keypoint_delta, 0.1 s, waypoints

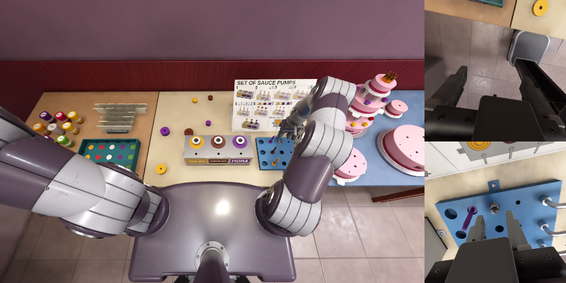R 385 797 457, 0 100 0, 100 0 1, 37. L -415 568 134, 0 100 0, 100 0 1, 94. Base. Head 0 62. Camera 886, 0 88 47, 100 0 0

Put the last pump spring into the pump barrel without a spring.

R500500500500500500500500500 L500500500499501499499500501 B500501500 E503500
